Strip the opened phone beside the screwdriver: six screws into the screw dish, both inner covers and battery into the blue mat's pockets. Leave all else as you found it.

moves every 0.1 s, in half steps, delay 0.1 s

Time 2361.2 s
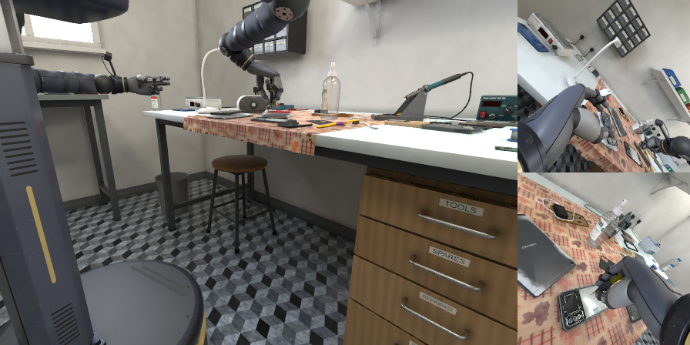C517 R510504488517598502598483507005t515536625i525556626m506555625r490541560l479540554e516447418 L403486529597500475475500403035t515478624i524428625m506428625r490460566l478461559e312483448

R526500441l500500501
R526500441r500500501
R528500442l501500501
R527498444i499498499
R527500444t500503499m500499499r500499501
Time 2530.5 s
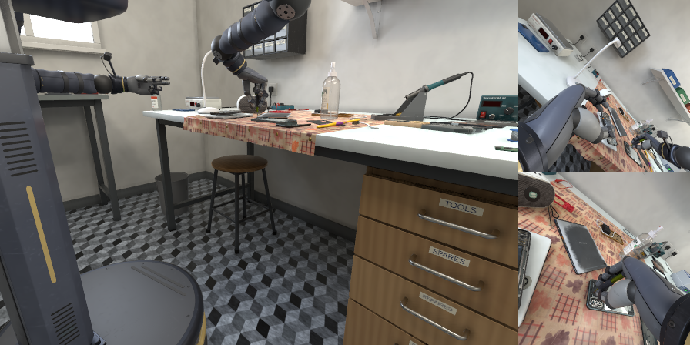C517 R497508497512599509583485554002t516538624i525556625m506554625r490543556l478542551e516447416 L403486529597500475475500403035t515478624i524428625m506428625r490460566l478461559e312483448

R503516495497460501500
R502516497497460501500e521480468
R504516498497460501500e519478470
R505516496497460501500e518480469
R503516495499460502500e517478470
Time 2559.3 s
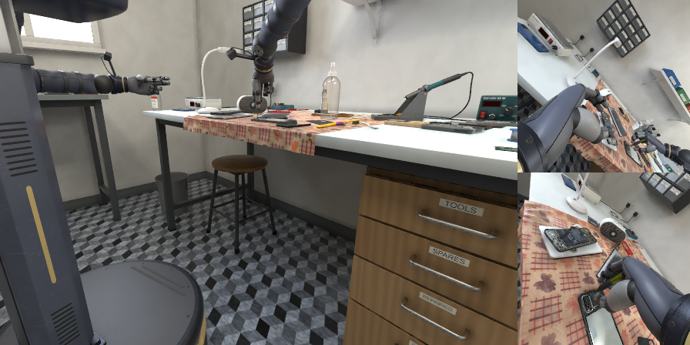C517 R498508497499599515498485599022t515528625i523565625m506565625r490540565l479539559e528428400 L403486529597500475475500403035t515478624i524428625m506428625r490460566l478461559e312483448

R498510499498570499500e481556514
R497510501498582499500e474556536
R494510501500586500500e467554555
R494510501500586500500e459550567
R497510501498586499500e451548573
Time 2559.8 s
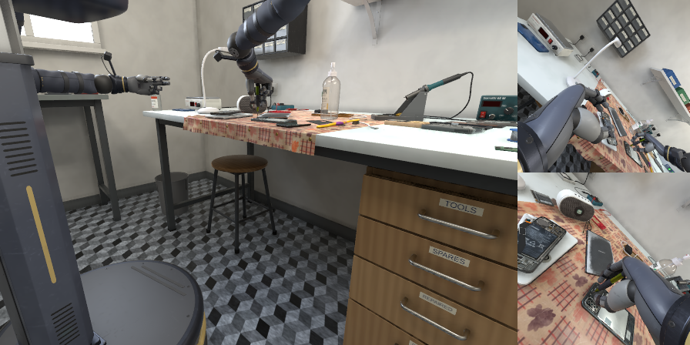C517 R497508497507599513558485580022t515528625i523565625m506565625r490540566l479539559e523441406 L403486529597500475475500403035t515478624i524428625m506428625r490460566l478461559e312483448

R497510501497586501500e445544574
R496510502497584501500e439542573
R496510502498576499500e440536564
R497510501498562499500e449526550
R498510499497540501500
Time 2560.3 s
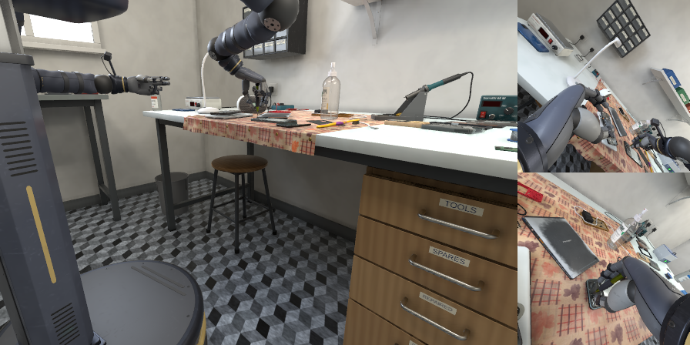C517 R497508498514599505598486516022t515528625i523565625m506565625r490540566l479539559e509452424 L403486529597500475475500403035t515478624i524428625m506428625r490460566l478461559e312483448

R498510499497518501500
R501510498
hold
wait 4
Rt500506499i500495500m500496500
hold
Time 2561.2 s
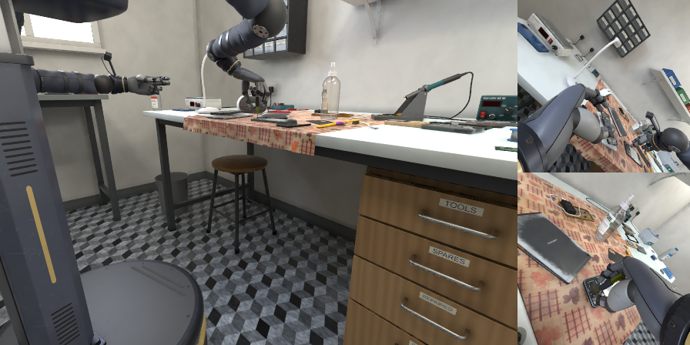C517 R497508498515599501599485498022t515528625i523565625m506565625r490540566l479539559e504454428 L403486529597500475475500403035t515478624i524428625m506428625r490460566l478461559e312483448

Rt500506500i500495500m500496501
Ri500495500m500496500
Rt500503500i500495500m500495500
Rt500501500i500499500m500499500
Rt500507498i499497499m500498499r500500499l500500499
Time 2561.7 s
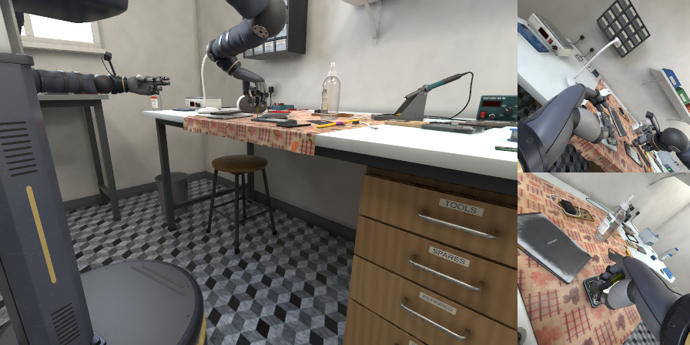C517 R497508498515599501599485498008t515535624i524558626m506558625r490540566l479539559e504454428 L403486529597500475475500403035t515478624i524428625m506428625r490460566l478461559e312483448

Rt501513495i499494497m499495497r500500497l500500498
Rt501517493i499492496m499493496l501500497
Ri499492497r500500497
Rt501516494i498491497m500494498r500500497l501501497
R502512497r500500497
R502514497499496502500r500500497l500500498
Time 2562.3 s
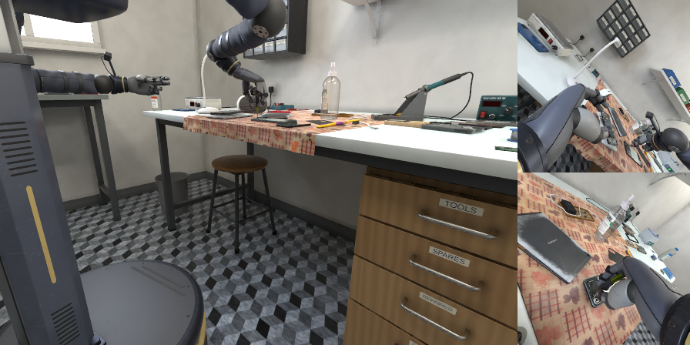C517 R496508498515599501599485498003t515538623i524557625m506556624r490540562l480539555e504454428 L403486529597500475475500403035t515478624i524428625m506428625r490460566l478461559e312483448

R502514497497492501500t502516494r500500497l500500498
R502514497497488501500
R502514497499484502500
R502514497500478500500r499501498l500501499
R503514495498474499500
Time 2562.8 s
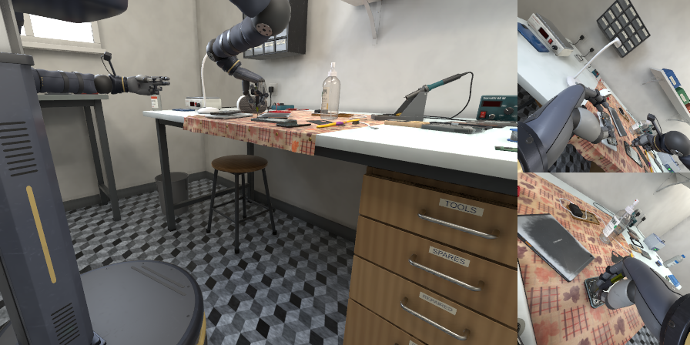C517 R497508498514599503599485508003t515538623i524557625m506555624r491540558l479540553e506453426 L403486529597500475475500403035t515478624i524428625m506428625r490460566l478461559e312483448

R503514495497470501500
R503514495497468501500r500501499l500501499
R503514495497464501500e528484471
R503514495499460502500e531480467
R503514495499460502500t501516494m500496498r500501499
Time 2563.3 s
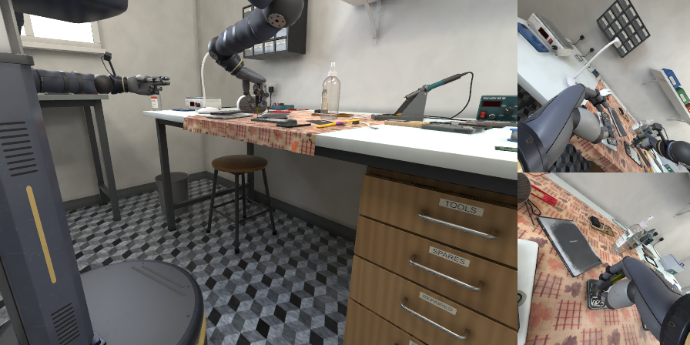C517 R497508497513599507591485538003t516538624i524557625m506555624r490541557l478541551e512450420 L403486529597500475475500403035t515478624i524428625m506428625r490460566l478461559e312483448

R503514495497460501500
R503514495497460501500
R503514495497460501500
R503514495499460502500
R503514495500460500500e522478466
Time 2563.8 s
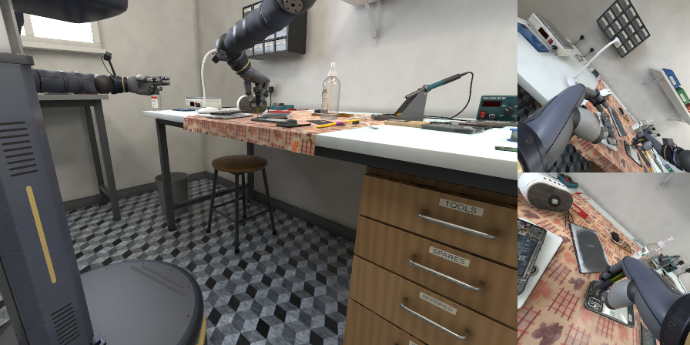C517 R497508497510599511571485569003t515538623i524557625m506555624r490542556l478541551e519445411 L403486529597500475475500403035t515478624i524428625m506428625r490460566l478461559e312483448

R505514496498460499500
R505514496497460501500
R505514496497460501500
R505514496499460502500
R505514496499460502500
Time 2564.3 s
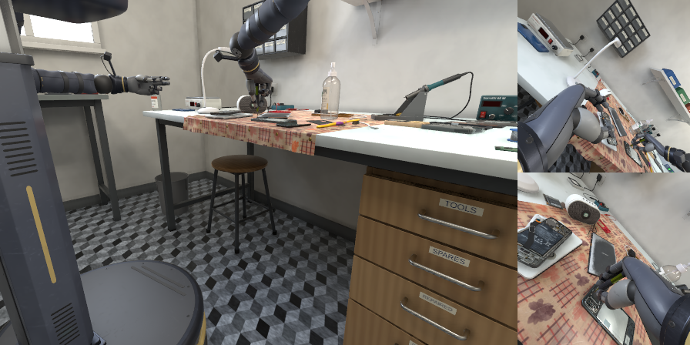C517 R497508497505599514541485590003t515538624i524557625m506555624r490542556l478541551e524439403 L403486529597500475475500403035t515478624i524428625m506428625r490460566l478461559e312483448

R505514496497462501500
R505514496498466499500e508476495
R504514498498468499500
R504514498497472501500
R505514496499478502500
